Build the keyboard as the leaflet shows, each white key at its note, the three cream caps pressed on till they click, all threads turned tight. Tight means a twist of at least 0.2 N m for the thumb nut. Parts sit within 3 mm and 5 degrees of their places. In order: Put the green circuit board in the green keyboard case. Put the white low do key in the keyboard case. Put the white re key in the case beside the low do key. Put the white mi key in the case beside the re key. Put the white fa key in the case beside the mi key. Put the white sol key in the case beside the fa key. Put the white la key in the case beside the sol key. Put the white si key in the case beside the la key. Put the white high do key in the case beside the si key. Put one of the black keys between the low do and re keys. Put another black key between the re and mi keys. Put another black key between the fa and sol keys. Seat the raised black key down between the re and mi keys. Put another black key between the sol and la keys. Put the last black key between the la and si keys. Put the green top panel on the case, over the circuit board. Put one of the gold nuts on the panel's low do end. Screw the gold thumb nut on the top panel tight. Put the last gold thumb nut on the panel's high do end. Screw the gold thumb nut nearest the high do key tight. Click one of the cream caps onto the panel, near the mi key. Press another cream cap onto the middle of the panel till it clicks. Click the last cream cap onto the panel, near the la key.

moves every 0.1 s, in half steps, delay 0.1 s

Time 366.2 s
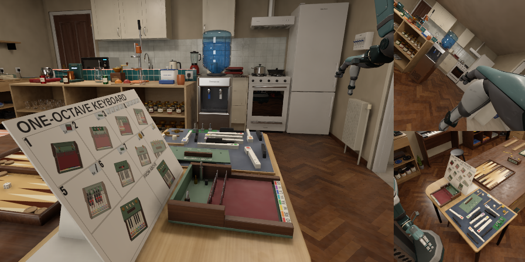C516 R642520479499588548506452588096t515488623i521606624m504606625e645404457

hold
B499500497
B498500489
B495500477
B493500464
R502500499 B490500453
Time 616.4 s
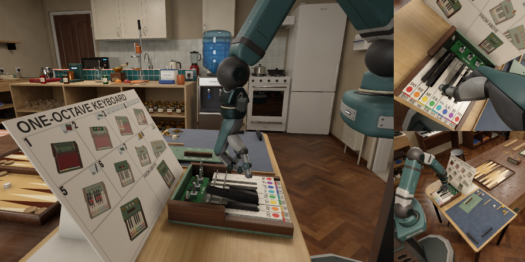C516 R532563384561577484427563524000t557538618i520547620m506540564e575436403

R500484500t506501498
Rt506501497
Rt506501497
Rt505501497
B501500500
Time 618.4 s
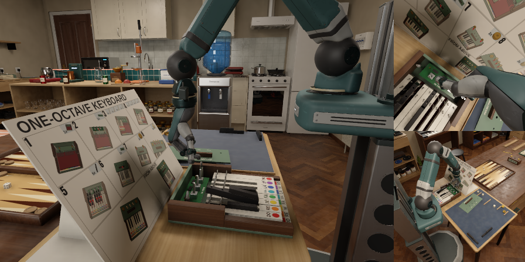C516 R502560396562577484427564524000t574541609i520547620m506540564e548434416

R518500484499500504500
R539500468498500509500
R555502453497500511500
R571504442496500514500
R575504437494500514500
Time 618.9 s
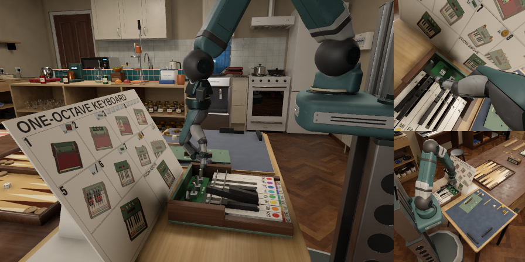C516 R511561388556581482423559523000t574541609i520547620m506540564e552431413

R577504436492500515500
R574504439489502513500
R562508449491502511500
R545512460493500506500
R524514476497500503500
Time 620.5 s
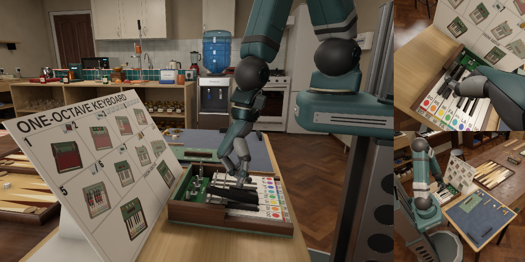C516 R531565371546585475416551518000t559559608i520545620m506540564e564426404

hold
Rt499501500
Rt499500500
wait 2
R500506500t500498501
R500514500
R500524500
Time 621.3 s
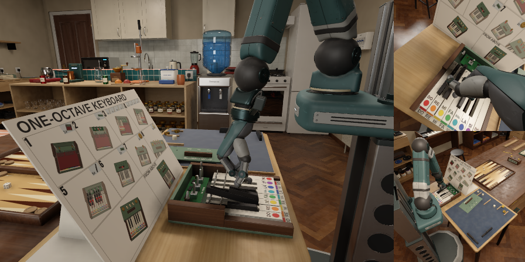C516 R531565371546585475416551518000t555562606i520545620m506540564e563426404

R500528500
R501526502
R498520501
R499512498t500499500
hold
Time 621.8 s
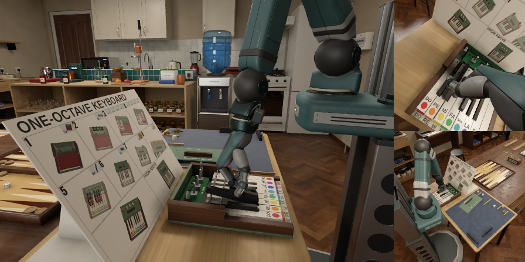C516 R531571371546585475416551518000t555561607i520545620m506540564e559430401

R499502498
hold
hold
R500498500t500501500
Rt495503500
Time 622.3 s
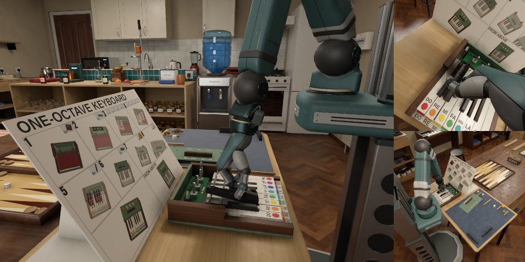C516 R530572371546585475416551518000t555560607i520545620m506540564e558431400

hold
Rt496502501
Rt496501501
Rt496500501
Rt496499502
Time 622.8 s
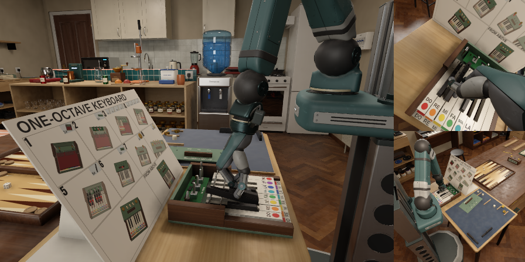C516 R530572371546585475416551518000t549562608i520545620m506540564e558431400

Rt496498502i500501500
Rt496497502i500502500
Rt496497502
Rt496498502
Rt496499502i501500500
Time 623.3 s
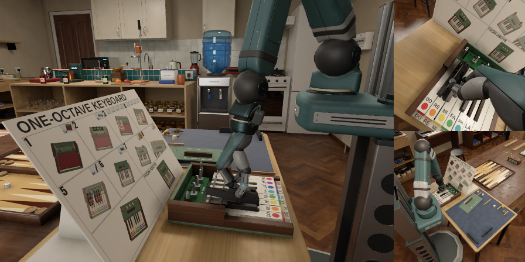C516 R530572371546585475416551518000t546560609i520546620m506540564e558431400

Rt496500501i500499500
hold
hold
R500498500
R500494500
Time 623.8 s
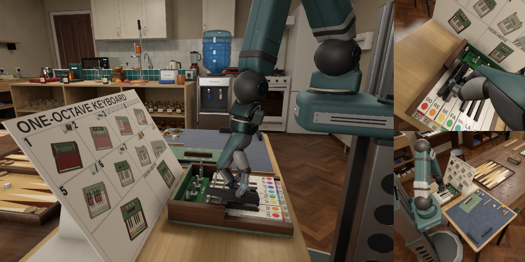C516 R531572371546585475416551518000t545560610i520546620m506540564e558431400

R500486500501500498500
R501480502505500494500
R499480502509502487500
R499480502511502482500
R498484501511500482500
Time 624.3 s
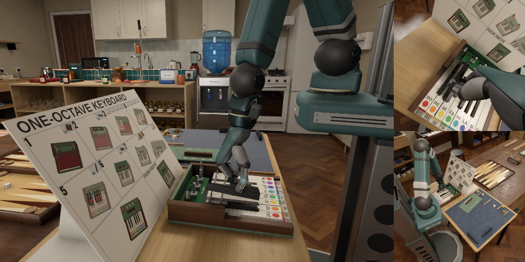C516 R531568371551583478420555521000t545560610i520546620m506540564e560429402

R498490501509500487500
R501496502
hold
hold
hold
hold
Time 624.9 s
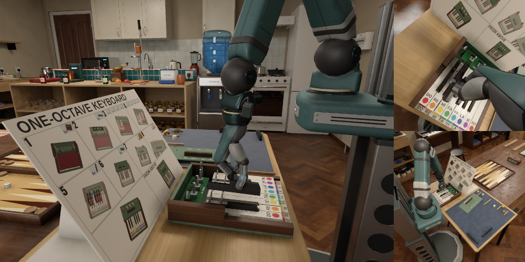C516 R531566371557580482424560524000t545560610i520546620m506540564e560430402

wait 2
R496500501504500493500
R495502504509502487500
R495508504509502487500
R499514502506502492500
R498516501
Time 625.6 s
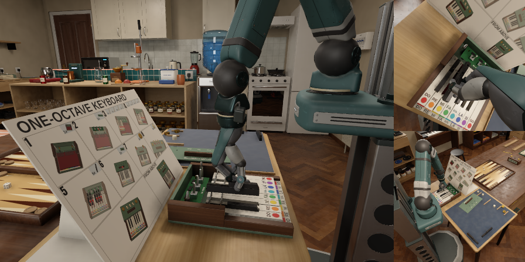C516 R530567372563576485429564528000t545560610i520546620m506540564e557432400

R500516500
R500516500
R500516500
R500514500
R500510500
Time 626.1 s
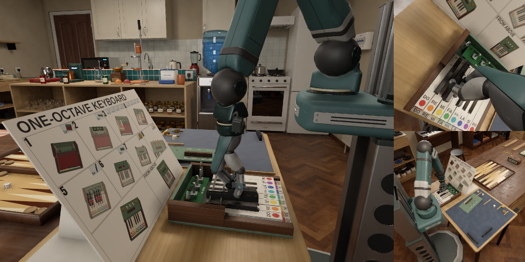C516 R530571372563576485429565529000t545560609i520546620m506540564e554435399

R500506500
hold
hold
hold
Rt503493503
hold
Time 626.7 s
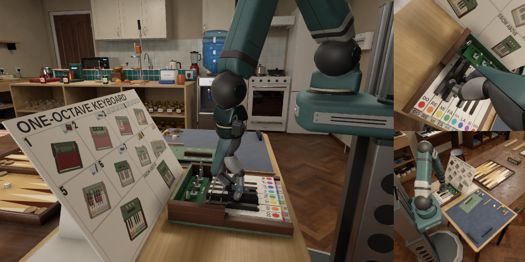C516 R530572372563576485429565529000t545560609i520546620m506540564e554436398

Rt503493503
Rt501493504
Rt501493503
Rt501493503
Rt501494503i500501500
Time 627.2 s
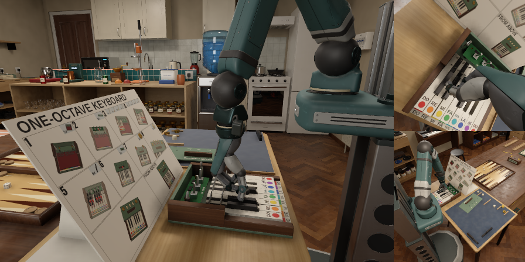C516 R530572372563576485429565529000t548550614i520545620m506540564e554436398

Rt501495502
Rt501496501
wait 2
R501498502t503497502
R501496502t503498501
R501488504t504498500
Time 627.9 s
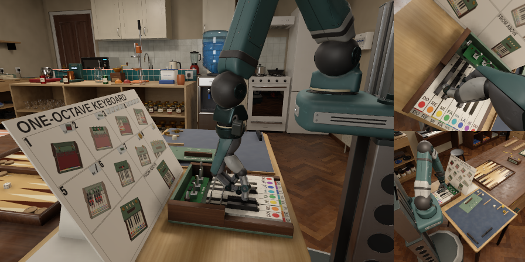C516 R530572372563576485429565529000t551542617i520546620m506540564e554436398

R502480506t504499499
R506470515500504500500t504499499
R512468528500508500500t504499499
R521476550500516500500t505499499
R527486571501522502500t505499499
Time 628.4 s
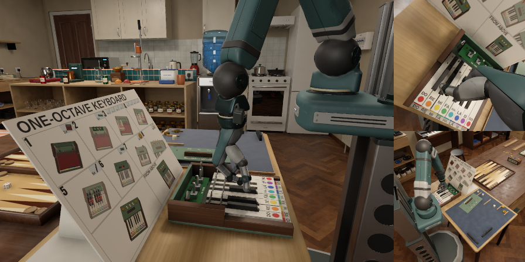C516 R531567375563576483430564531000t557540617i520546620m506540564e557431402

R531494587501528502500t505499499
R533498592501532502500t504500499
R524500591501532502500t503500499
R508502587500530500500t503501498
R492502588500530500500t503501498
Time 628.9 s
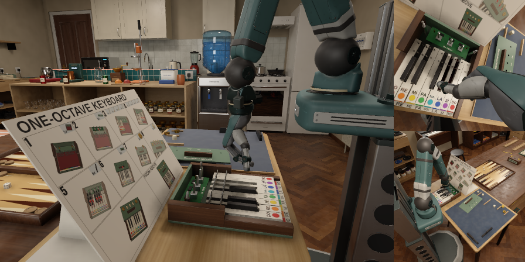C516 R538565396555577468439563547000t564538616i520546620m506540564e561424415

R483502592499532502500
R481500601499532502500t502500499
R486500610499532502500t502500499
R495502620499532502500t502500499
R506502629499532502500t502500499
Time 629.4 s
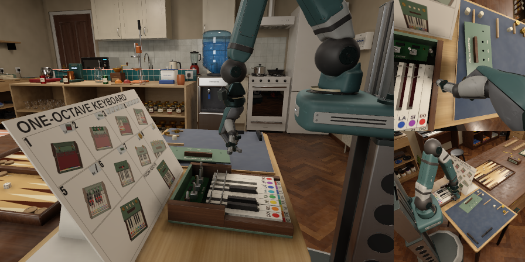C516 R534565422542577453453563562000t568539613i520546620m506540564e560423431

R522502635499530502500t502500499
R535502636499530502500t502500499
R550502631501532502500
R561500626501532504500t502501499
R573500614501532504500t502501499
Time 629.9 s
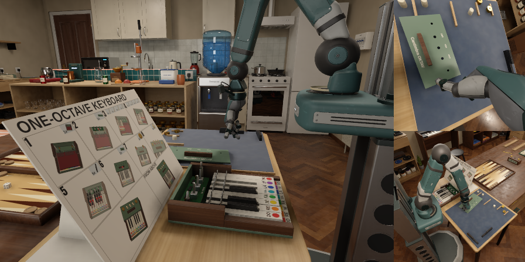C516 R541565456526578443472563573000t571539612i520546620m506540564e565423452

R577502603501530502500t502501499
R582502589501530502500t502500498
R581502579502530501500
R577500565502532501500t501500499
R574502560502532501500
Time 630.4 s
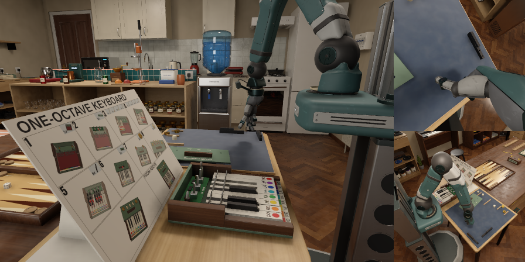C516 R561566482507578438493562578000t574540609i520546620m506540564e579423467

R562502563502530501500
R550504567502526501500
R534510561502522501500
R520514546502516501500
R508514527
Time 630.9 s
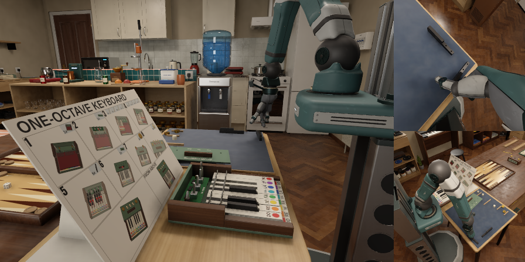C516 R575567498491579440513561578000t574540609i520546620m506540564e590425475

R503510512500502500500
hold
R500502500
hold
hold
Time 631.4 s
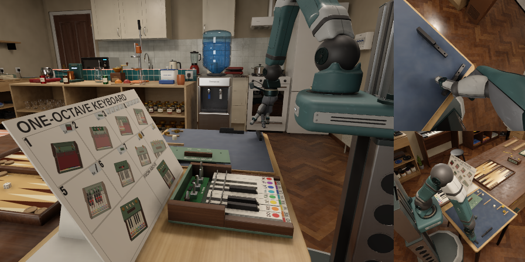C516 R576569501488580441516561578000t574540609i520546620m506540564e590427479

Rt486514501i500499500
Rt485518499
Rt488516498
Rt494511496
Rt497507496
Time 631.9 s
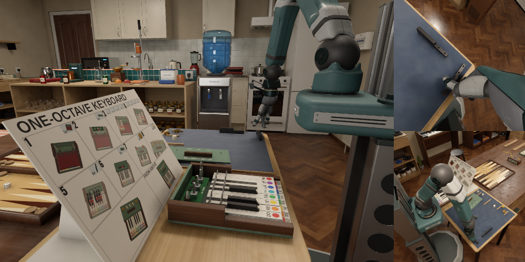C516 R576569501489580441515560578000t560556609i520546620m506540564e590427479

Rt497504498
hold
hold
Rt499500500
Rt499500500
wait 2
R500508500t500498501
R498518501
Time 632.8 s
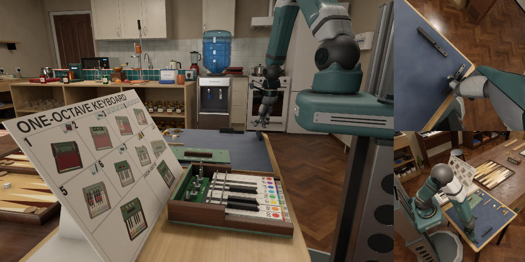C516 R576569501489580441515560578000t555562606i520545620m506540564e590427479

R498530501500502500500t500498501
R498536501
R498534501
R498526501
R498516501t500499500
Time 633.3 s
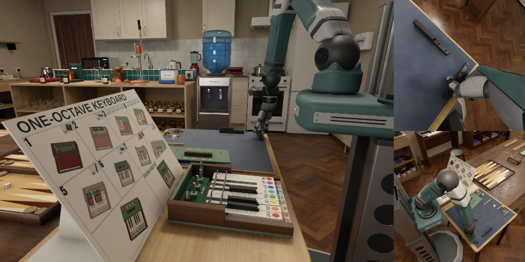C516 R576577501488580441516561578000t555560607i520545620m506540564e588432485

R496506501
hold
hold
hold
Rt495503501
